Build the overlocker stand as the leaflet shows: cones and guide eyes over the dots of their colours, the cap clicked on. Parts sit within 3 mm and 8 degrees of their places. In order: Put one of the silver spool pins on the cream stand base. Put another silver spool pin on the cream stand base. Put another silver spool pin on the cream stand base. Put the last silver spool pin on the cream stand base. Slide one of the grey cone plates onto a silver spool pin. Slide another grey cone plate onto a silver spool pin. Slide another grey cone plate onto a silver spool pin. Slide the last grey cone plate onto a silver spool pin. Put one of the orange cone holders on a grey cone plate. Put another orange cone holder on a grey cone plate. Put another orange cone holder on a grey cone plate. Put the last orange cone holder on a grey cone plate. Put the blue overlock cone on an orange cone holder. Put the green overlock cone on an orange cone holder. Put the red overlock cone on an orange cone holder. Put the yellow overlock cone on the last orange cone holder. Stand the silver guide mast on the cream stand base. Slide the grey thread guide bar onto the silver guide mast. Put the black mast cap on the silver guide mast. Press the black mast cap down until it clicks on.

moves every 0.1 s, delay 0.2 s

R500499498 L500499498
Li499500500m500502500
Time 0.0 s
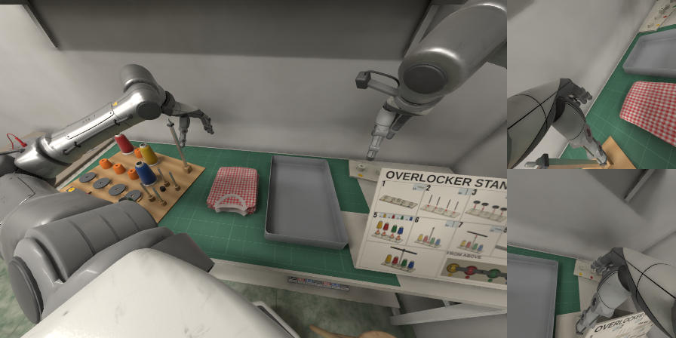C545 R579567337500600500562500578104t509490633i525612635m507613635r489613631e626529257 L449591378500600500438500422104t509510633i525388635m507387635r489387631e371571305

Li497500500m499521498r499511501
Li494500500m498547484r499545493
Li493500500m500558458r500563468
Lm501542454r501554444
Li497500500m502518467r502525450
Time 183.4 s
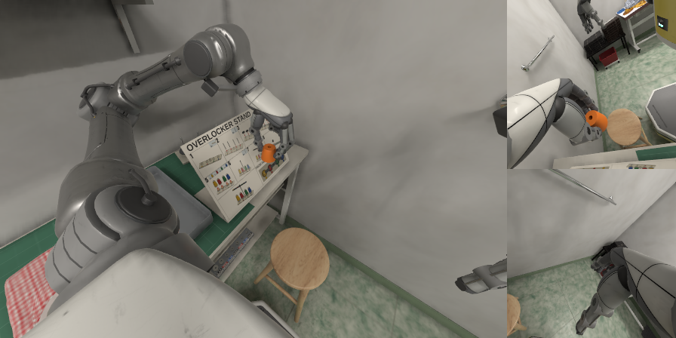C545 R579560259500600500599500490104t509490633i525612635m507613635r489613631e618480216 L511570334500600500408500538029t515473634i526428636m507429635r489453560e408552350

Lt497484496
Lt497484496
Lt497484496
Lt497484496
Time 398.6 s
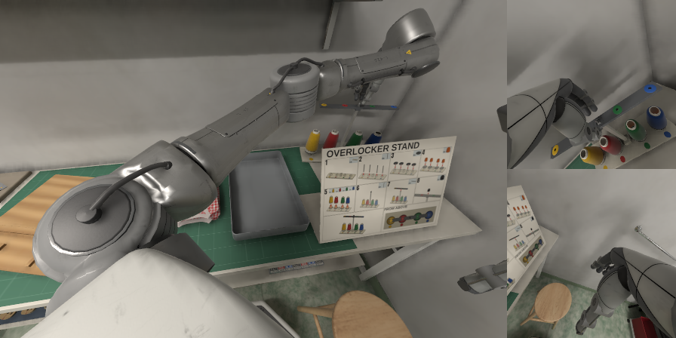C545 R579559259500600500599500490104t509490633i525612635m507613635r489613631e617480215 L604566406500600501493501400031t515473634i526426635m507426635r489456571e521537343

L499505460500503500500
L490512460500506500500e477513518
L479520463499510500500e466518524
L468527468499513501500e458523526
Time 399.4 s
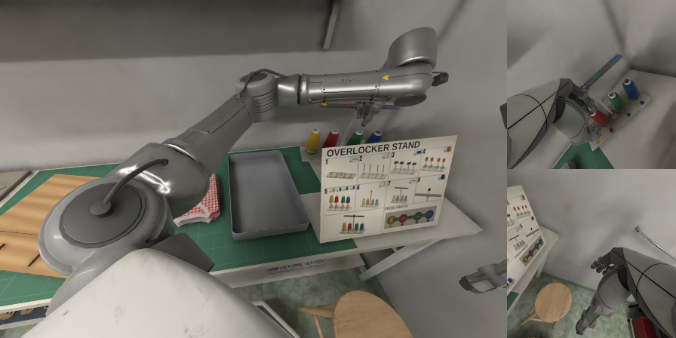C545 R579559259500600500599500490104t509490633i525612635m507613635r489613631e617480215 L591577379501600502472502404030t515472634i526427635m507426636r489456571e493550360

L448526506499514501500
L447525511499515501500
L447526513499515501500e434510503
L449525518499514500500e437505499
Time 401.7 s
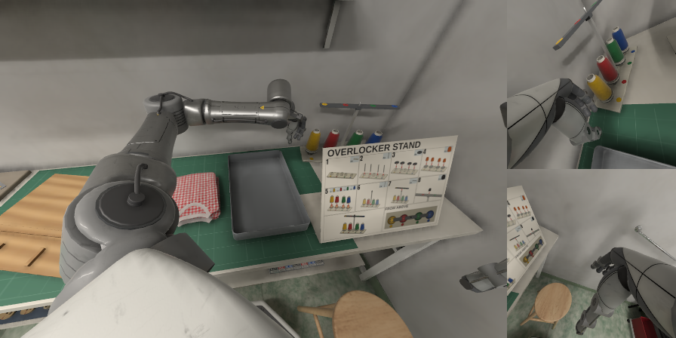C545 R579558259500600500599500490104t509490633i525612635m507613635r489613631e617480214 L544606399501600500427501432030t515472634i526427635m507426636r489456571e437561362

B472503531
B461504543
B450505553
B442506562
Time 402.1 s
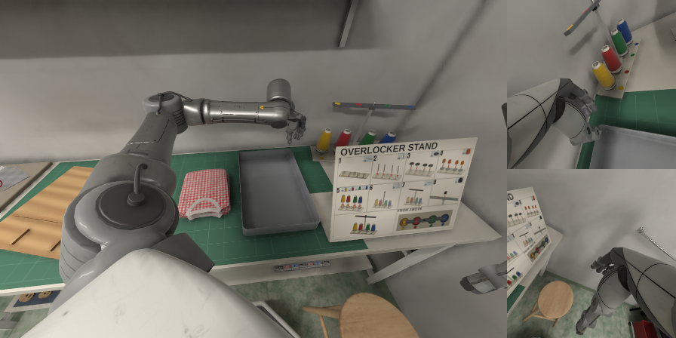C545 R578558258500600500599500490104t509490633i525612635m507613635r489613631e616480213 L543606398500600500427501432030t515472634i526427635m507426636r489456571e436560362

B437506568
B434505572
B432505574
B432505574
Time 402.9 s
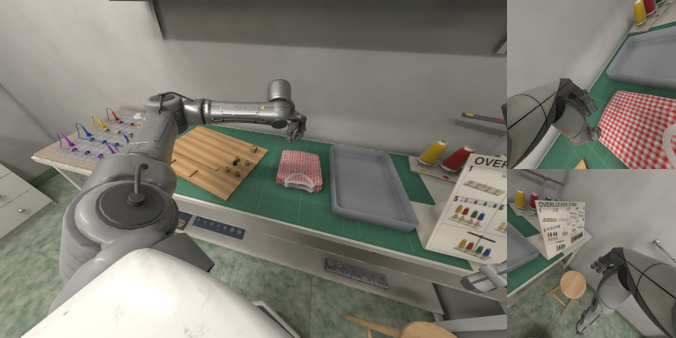C545 R579558259500600500599500490104t509490633i525612635m507613635r489613631e621480213 L544606399501600500427501432030t515472634i526427635m507426636r489456571e444561366

B467504536
B478503523
B490501511
hold
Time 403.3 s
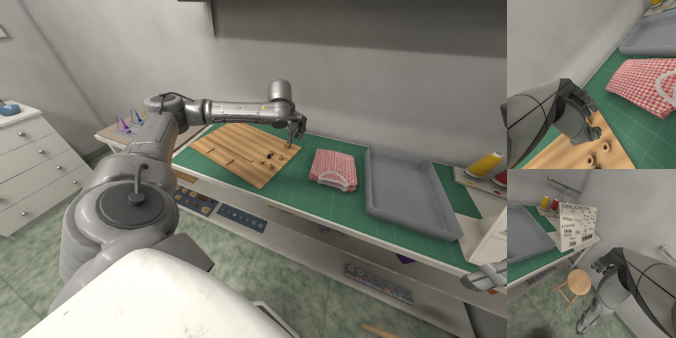C545 R580558259500600500599500490104t509490633i525612635m507613635r489613631e619480215 L545606399501600501427501432030t515472634i526427635m507426636r489456571e439561363

hold
hold
hold
hold
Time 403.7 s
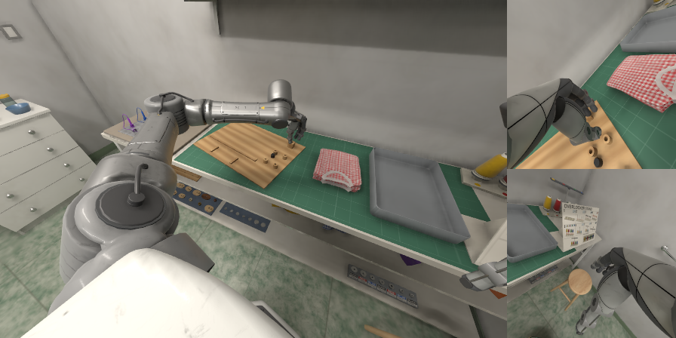C545 R579559259500600500599500490104t509490633i525612635m507613635r489613631e617480214 L544606399501600500427501432030t515472634i526427635m507426636r489456571e437561362

hold
hold
hold
hold
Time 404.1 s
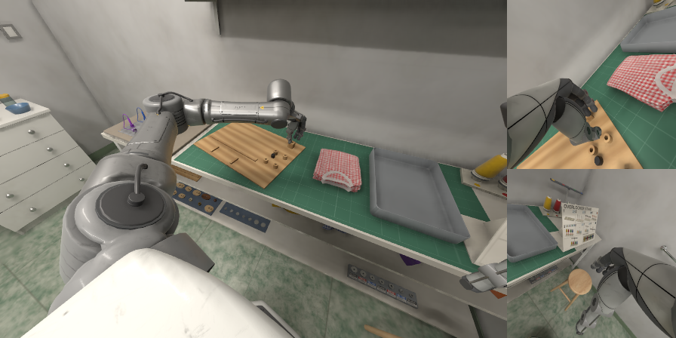C545 R579558259500600500599500490104t509490633i525612635m507613635r489613631e618480214 L544606399501600501427501432030t515472634i526427635m507426636r489456571e437561363

hold
L496494499
L493491501
L492493502500504500500
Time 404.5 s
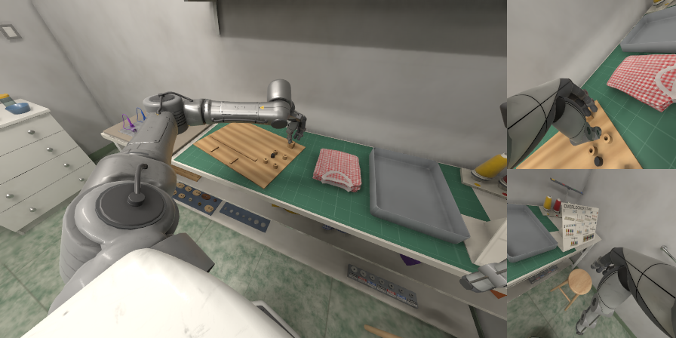C545 R579558259500600500599500490104t509490633i525612635m507613635r489613631e617480214 L543605399501600500427501432030t515472634i526427635m507426636r489456571e437560362

L492497501500508500500
L491500501500512500500
L491501501500515500500
L491502502500517500500
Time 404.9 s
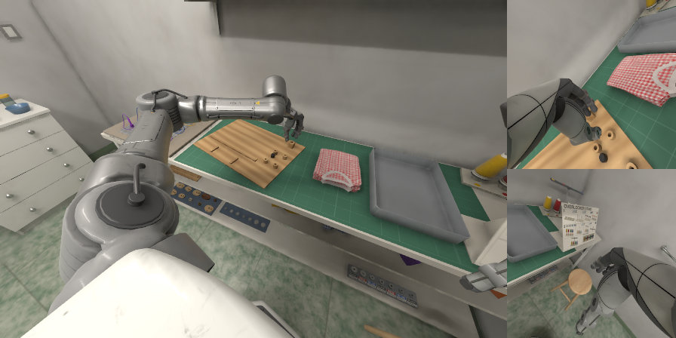C545 R579558259500600500599500490104t509490633i525612635m507613635r489613631e617480214 L541604400501600500422501437030t515472634i526427635m507426636r489456571e434559362

L491503502500518500500
L490504502500518500500
L490504501500518500500
L490504501500518501500
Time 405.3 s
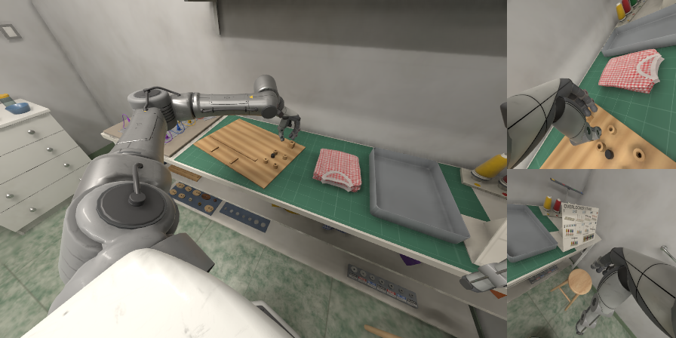C545 R579558259500600500599500490104t509490633i525612635m507613635r489613631e618480214 L536606401501600500408501461030t515472634i526427635m507426636r489456571e429556360

L490505502500518501500
L491505502500518500500
L491506502500518500500
L490507501500518501500
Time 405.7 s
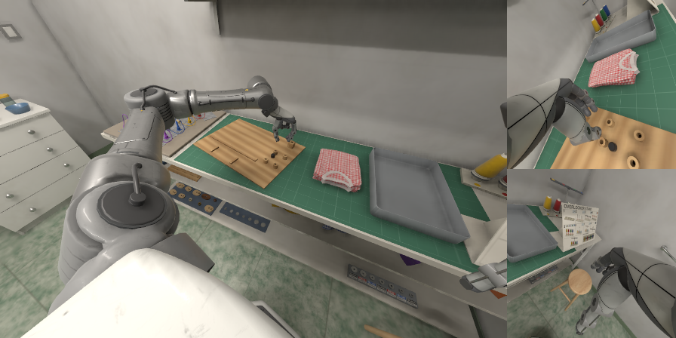C545 R579558259500600500599500490104t509490633i525612635m507613635r489613631e618480214 L532608402500600500401500487030t515472634i526427635m507426636r489456571e429556360

L491508501500517501500
L492508501500515500500
L493508501500513500500
L492514501500508500500e506505502
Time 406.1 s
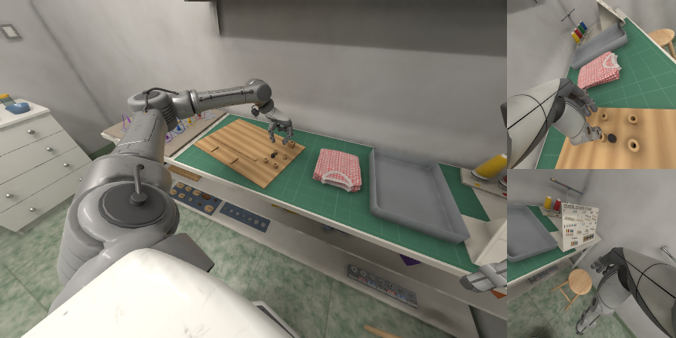C545 R579558259500600500599500490104t509490633i525612635m507613635r489613631e618480214 L528612403500600500401500511030t515472634i526427635m507426636r489456571e430559360

L491521501500504501500
L493523501
L496522500
L499514500
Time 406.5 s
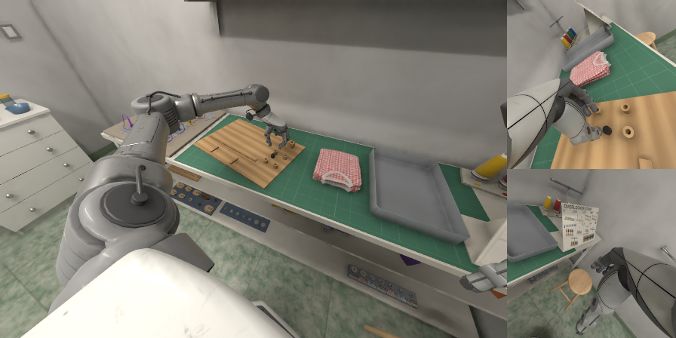C545 R579558259500600500599500490104t509490633i525612635m507613635r489613631e618480214 L525620404500600500402500519030t515472634i526427635m507426636r489456571e431562360

L500506499
hold
L500499498
hold
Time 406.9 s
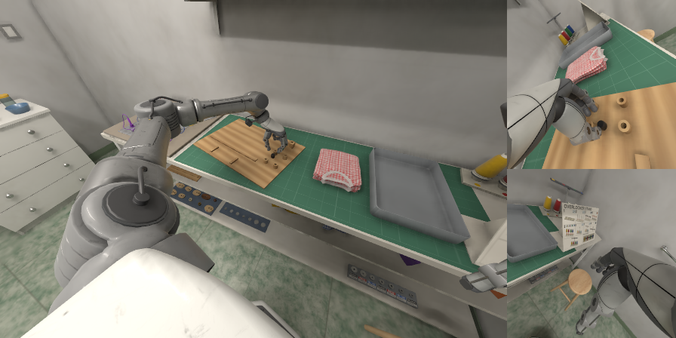C545 R579558259500600500599500490104t509490633i525612635m507613635r489613631e618480214 L525624404500600500402500519030t515472634i526427635m507426636r489456571e431564360

hold
L500503498
L499507498
L499512499
L499515499500500499500t500499500i500502500m500502500
L499514499t501496500i500505500m500505500
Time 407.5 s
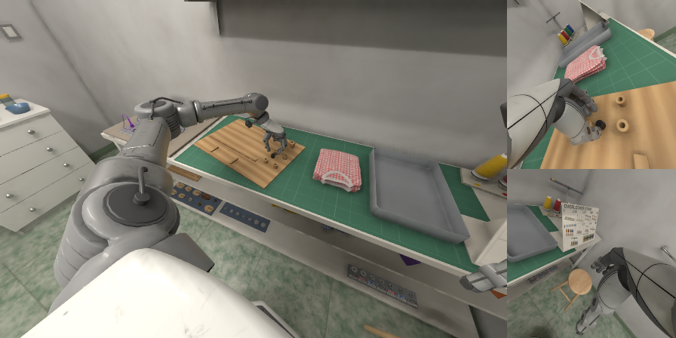C545 R579558259500600500599500490104t509490633i525612635m507613635r489613631e618480214 L524627404500600500402500519030t515472634i526427635m507426636r489456571e431565360

L499510499m500506500
L500504499t501496500i500505500m500506500
Lt501497500i500505500m500506500
Lt500497500i500505500m500506500
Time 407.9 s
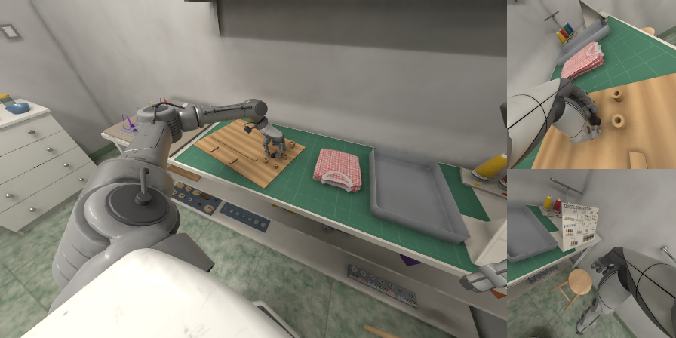C545 R579558259500600500599500490104t509490633i525612635m507613635r489613631e618480214 L524632404500600500402501519022t515469634i526431635m507431636r489456571e431568360

Lt501497500i500505500m500506499
L500499499t500501500i500505500m500501499
Li500506500
Lt500497499i499501499m500503499
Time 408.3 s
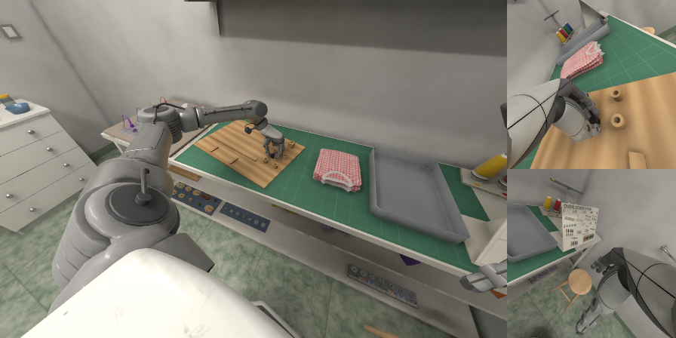C545 R579558259500600500599500490104t509490633i525612635m507613635r489613631e618480214 L524632404500600500402500519014t516467634i526437636m507437636r489456571e431568360

Lt501490498i499502499m500505499r500500498
Lt501488497m500505498r500500497
Lt501488497i499504498m499505498r500500497
Lt501489497i499506498m499506497r500500497
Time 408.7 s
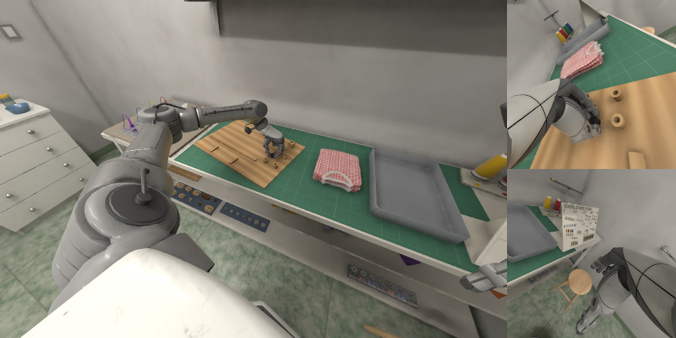C545 R579558259500600500599500490104t509490633i525612635m507613635r489613631e618480214 L524632404500600500402500519013t516467634i526438636m507437636r489456570e431568360

Lt501489497r500500497
L500497499t501489497m500507497r500500497
L501491498t501488497r500500497
L502482497t501488497r500499497
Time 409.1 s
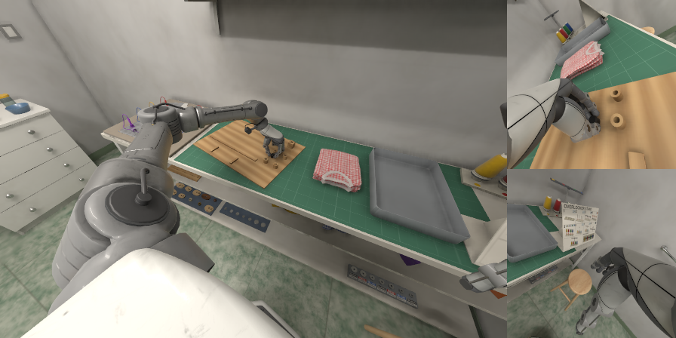C545 R579558259500600500599500490104t509490633i525612635m507613635r489613631e618480214 L524632404500600500402500519012t516466634i526439635m506437635r489456566e431568360

L508473491501497500500t501488497r500499497
L514468485501494500500t501487496r500499497
L520469479500489500500t501487496r500499498e498483501
L523473476500484500500t501486496i498506498m500508497
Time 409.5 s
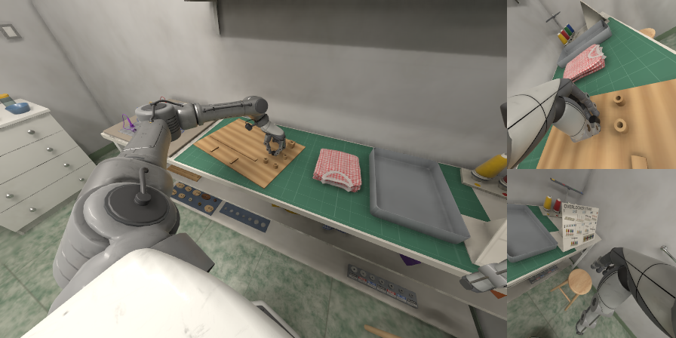C545 R579558259500600500599500490104t509490633i525612635m507613635r489613631e618480214 L527625402500600501401500516011t516466634i526439635m507437635r489455562e430563360

L525477475500482500500t501485496r500498499
L526480475500482499500t501485495i498507497
L525482475500482499500t500486495i499507497
L524483476500482499500t500486495
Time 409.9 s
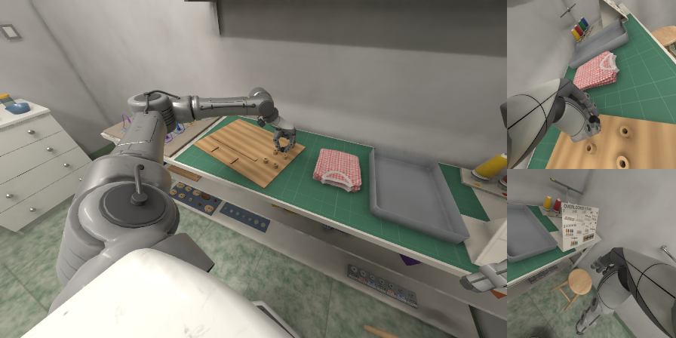C545 R579558259500600500599500490104t509490633i525612635m507613635r489613631e618480214 L536614393500600501400500494011t516465634i525438635m507437636r489454561e430558360

L521487478499484500500t500486496
L519491481499488500500t500486496
L514498485500493500500t500486496
L510504489t500485496
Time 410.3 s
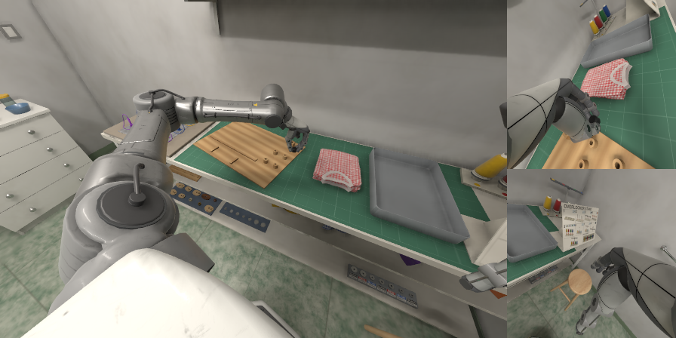C545 R579558259500600500599500490104t509490633i525612635m507613635r489613631e618480215 L545608384500600500404500471011t516465634i526439635m507437636r489453560e435559362

L505504494t500485496
Lt500485496
Lt500485495
Lt500485495
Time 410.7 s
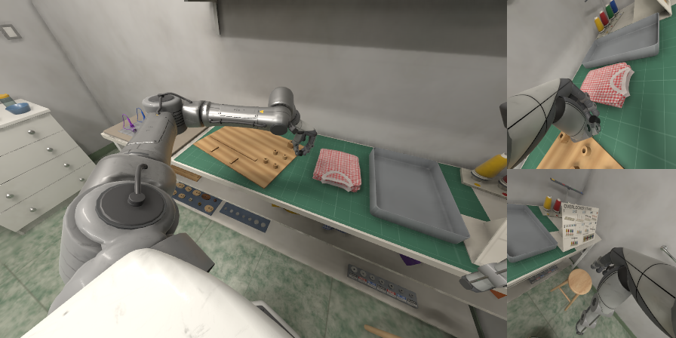C545 R579558259500600500599500490104t509490633i525612635m507613635r489613631e617480214 L549609381500600500406500467011t516465634i526439635m507437636r489453560e437561362

Lt500485495
Lt500486496
Lt500486496
L499499499t500486496
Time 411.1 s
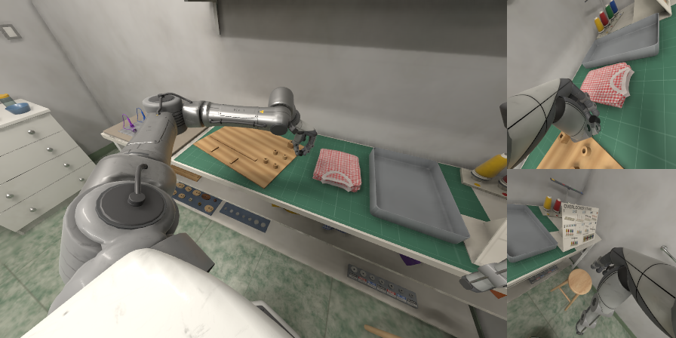C545 R579558259500600500599500490104t509490633i525612635m507613635r489613631e617480214 L549609381500600500406500467011t516465634i526439635m507437636r489453560e437561362

Lt500485495
Lt500485495
Lt500485495
Lt500486496m499509496
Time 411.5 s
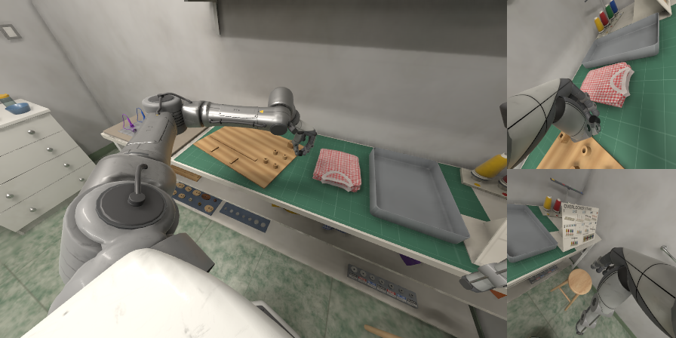C545 R579558259500600500599500490104t509490633i525612635m507613635r489613631e617480214 L549609381500600500406500467011t516465634i526439635m507437636r489453560e437561362

Lt500486496 B502500498
Lt500486496 B507499492
Lt500485495i499506498 B516497483
Lt500485495 B525495474
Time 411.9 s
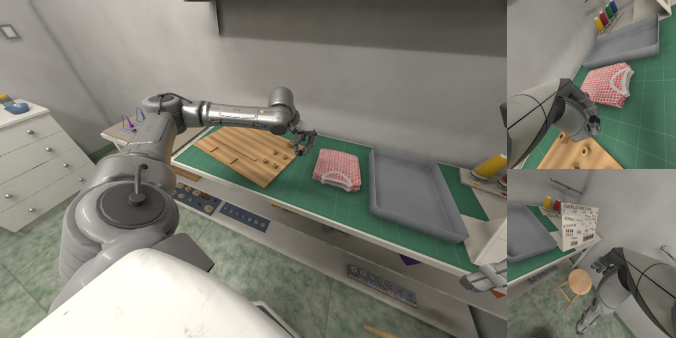C545 R579558259500600500599500490104t509490633i525612635m507613635r489613631e618480215 L549609381500600500406500467011t516465634i526439635m507438636r489453560e437561363

L504501500t500485495 B533494465
Lt500486496i498506498 B540492457
Lt500486496 B545491451
Lt500486496 B550490446
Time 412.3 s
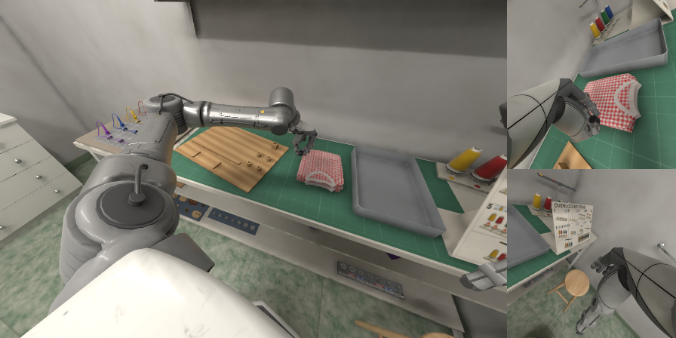C545 R580559259500600500599500490104t509490633i525612635m507613635r489613631e618480214 L550610381500600500406500467011t516465634i526439635m507438636r489453560e438561362

Lt500486496 B554489442
Lt500486496 B557488439
Lt499485496 B557487438
Lt499485496 B557487438
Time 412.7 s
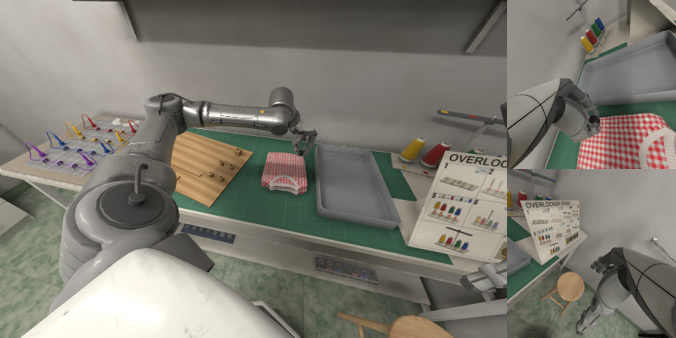C545 R579558259500600500599500490104t509490633i525612635m507613635r489613631e618480214 L549609381500600500406500467011t516465634i526439635m507438636r489453560e438561362

Lt499485495 B555488440
Lt499486495 B552489443
Lt499486495 B548490448
Lt499486496 B543491454
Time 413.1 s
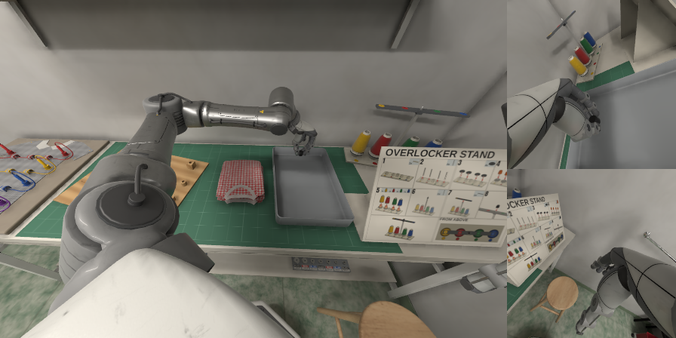C545 R579559259500600500599500490104t509490633i525612635m507613635r489613631e617480214 L549610381500600500406500467011t516465634i526439635m507438636r489453560e436561362

Lt499486496 B536493461
Lt499486496 B528495469
Lt499486496 B520496477
Lt499486496 B512498487
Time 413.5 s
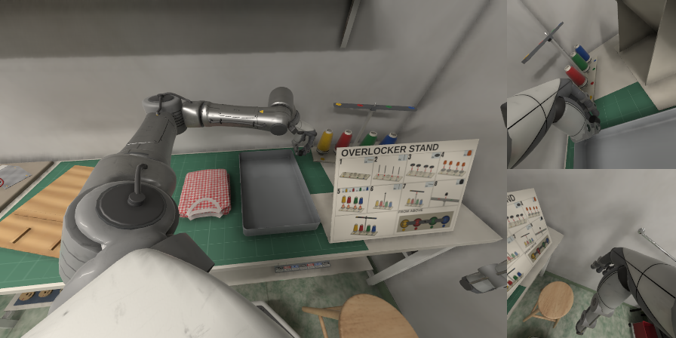C545 R579559259500600500599500490104t509490633i525612635m507613635r489613631e616480214 L548610381500600500406500467011t516465634i526439635m507438636r489453560e436561362

Lt499486496
Lt499485495
Lt499485495
Lt499486495
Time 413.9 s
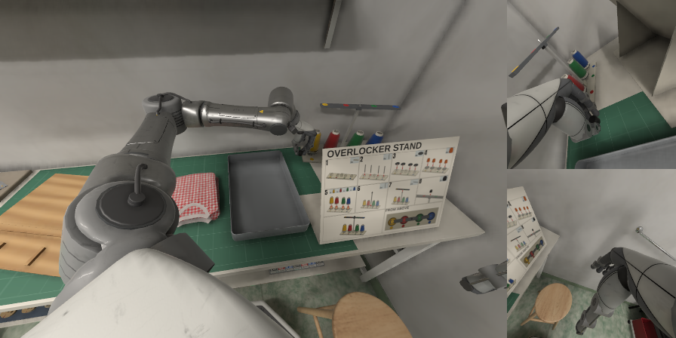C545 R579558259500600500599500490104t509490633i525612635m507613635r489613631e617480214 L549609381500600500406500467011t516465634i526439635m507438636r489453560e436561362

Lt498486496
Lt498486496
Lt498486496
Lt498486496
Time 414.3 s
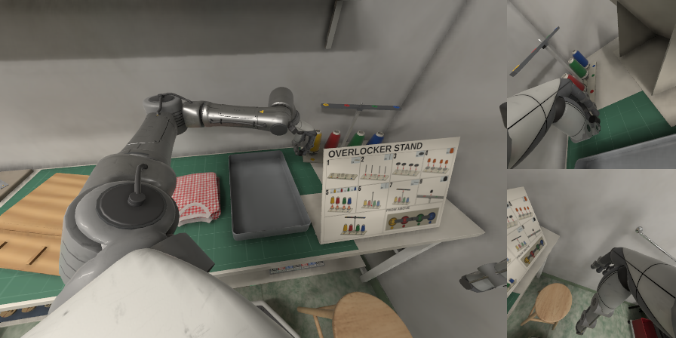C545 R579559259500600500599500490104t509490633i525612635m507613635r489613631e617480214 L549610381500600500406500467011t516465634i526439635m507438636r489453560e437561362

Lt498485495
Lt498485495
Lt498485495
L504496499500498500500t498486496
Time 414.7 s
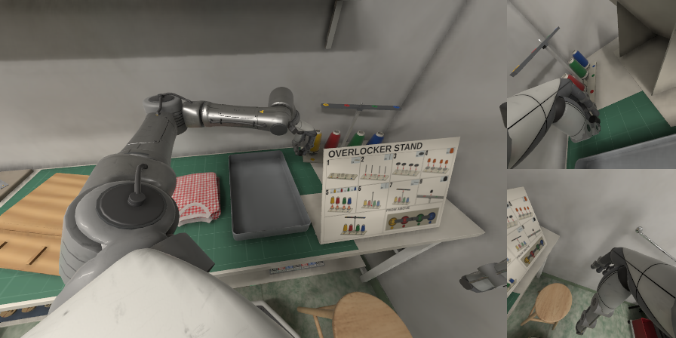C545 R579558259500600500599500490104t509490633i525612635m507613635r489613631e618480214 L549609381500600500406500467011t516465634i526439635m507438636r489453560e437561362

L509492499500495500500t498486496
L517486498500490500500t498486496
L523481498500487500500t498486495i499506498
L529477498501484500500t498485495
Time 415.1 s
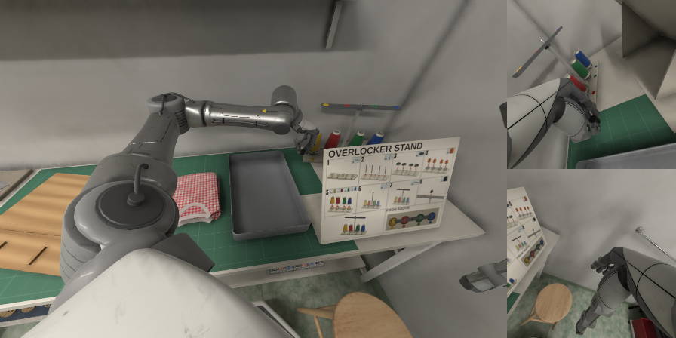C545 R579558259500600500599500490104t509490633i525612635m507613635r489613631e618480214 L553607381500600500408500460011t516465634i526439635m507438636r489453560e441561363

L531475498501482500500t498486495
L532474498501482500500t498486496
L532473499501482500500t498486496
L532474499501481500500t498486496
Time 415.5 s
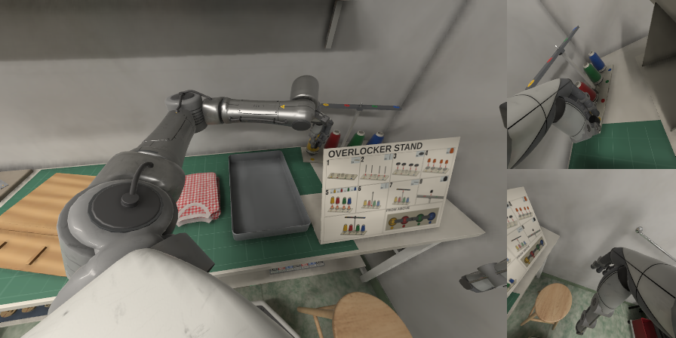C545 R579558259500600500599500490104t509490633i525612635m507613635r489613631e617480214 L565597381500600500421500439011t516465634i526439635m507438636r489453560e456560365

L532474499500481500500t498486496
L532474499500482500500t497486496
L532474500501482500500t497486496
L532474500501482500500t497486495
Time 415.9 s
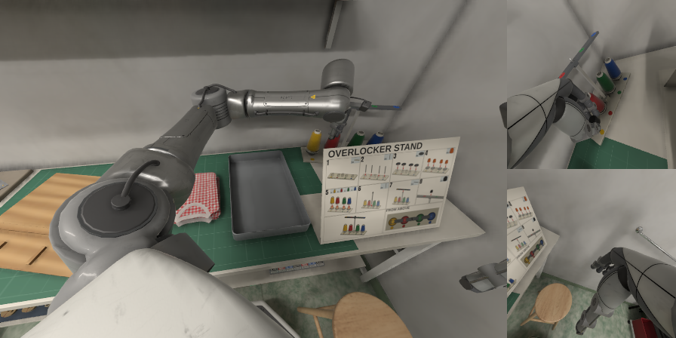C545 R579558259500600500599500490104t509490633i525612635m507613635r489613631e617480215 L578587381500600499440499420011t516465634i526439635m507438636r489453560e475555365

L532473500501481500500t497485495e548480487
L532474500501481500500t497486495
L531474501501482500500t497486496
L529475506501482500500t497486496
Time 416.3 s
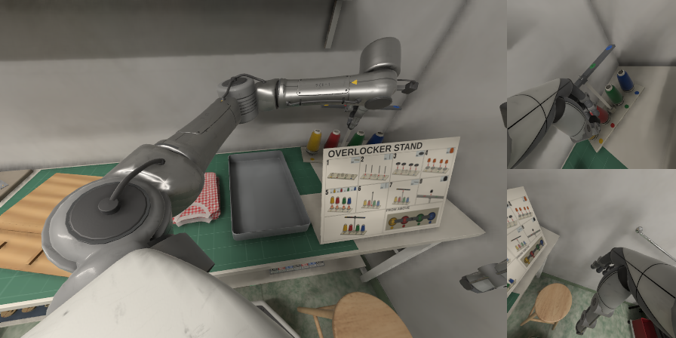C545 R579558259500600500599500490104t509490633i525612635m507613635r489613631e617480214 L592576382500600500464500407011t516465634i526439635m507438636r489453560e495547360

L526476514501482499500t497486496
L519480521501486499500t497486496
L511485527501490500500t497486496
L504490535501494500500t497486495
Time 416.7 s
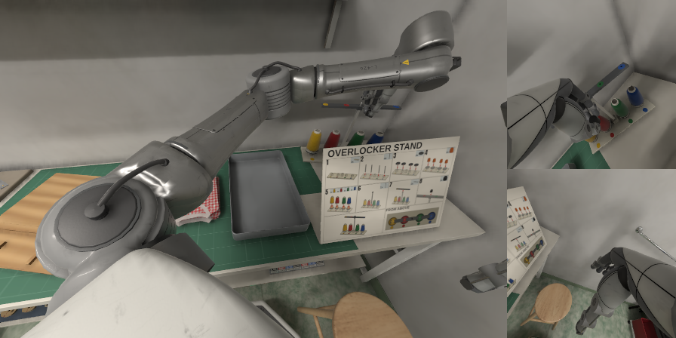C545 R579558259500600500599500490104t509490633i525612635m507613635r489613631e617480215 L603566387500600500487500401011t516465634i526439635m507438635r489453560e513540350

L501494541t497486495
L498498538t497486495
L497501529t497486496
L497501517502501499500t497486496
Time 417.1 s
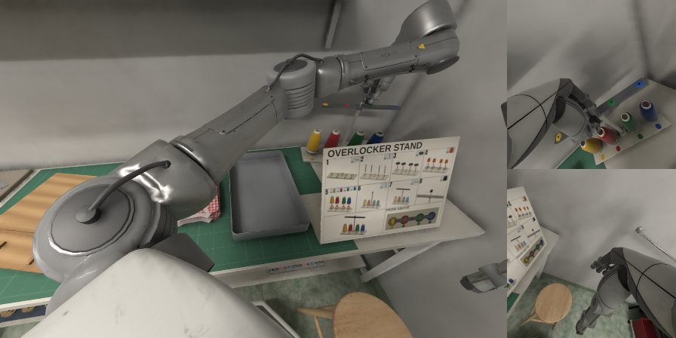C545 R579558259500600500599500490104t509490633i525612635m507613635r489613631e617480214 L605564402499600499493499400011t516465633i526439635m507438635r489453560e523536342

L497502507t497486496
Lt497486496
Lt497486496
Lt497486496
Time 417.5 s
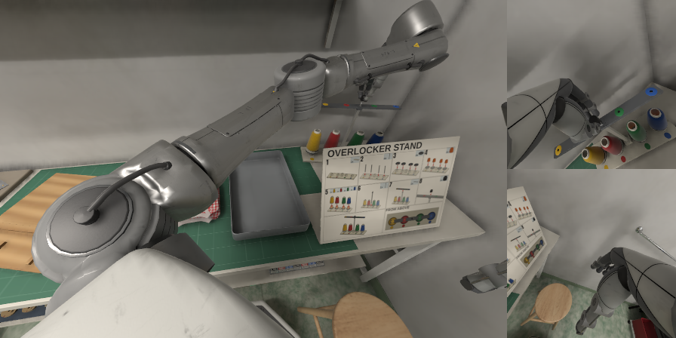C545 R579558259500600500599500490104t509490633i525612635m507613635r489613631e617480214 L604565407500600501492501400011t516465634i526439635m507438635r489453560e524536341

Lt497486496
Lt496486495
Lt496486495
L497499499t496486495
L496499498t496486496
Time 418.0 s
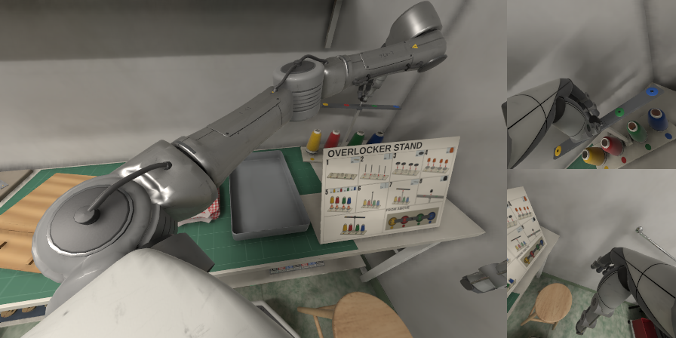C545 R579558259500600500599500490104t509490633i525612635m507613635r489613631e617480214 L604565407500600501492501400011t516465634i526439635m507438635r489453560e524536341

L496500498t496486496
Lt496486496
Lt496486496
Lt496486496
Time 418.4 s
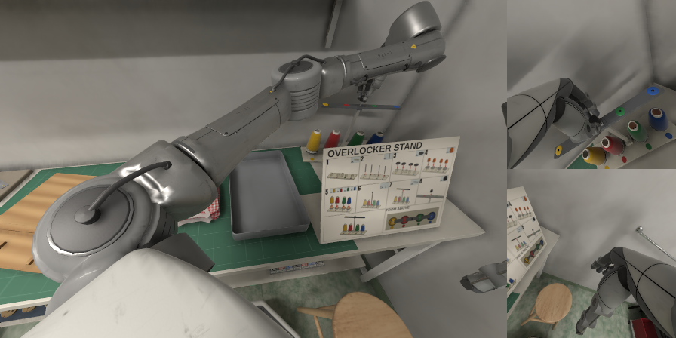C545 R579558259500600500599500490104t509490633i525612635m507613635r489613631e617480214 L604565407500600501492501400011t516465634i526439635m507438635r489453560e523537342

Lt496486496
L499500499t496486495
L500501499t496486495i499505498
L500503499t496486495
L499504499t496486496
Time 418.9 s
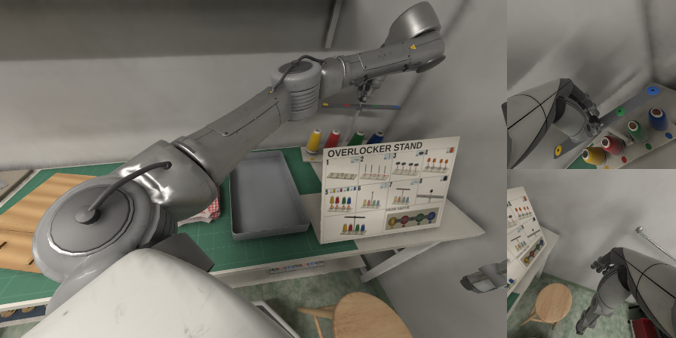C545 R579558259500600500599500490104t509490633i525612635m507613635r489613631e617480214 L604565407500600501492501400011t516465634i526439635m507438635r489453560e523537342

L497505499t496486496
L497506498t496486496
L497506498t496486496
L498505499t496486496
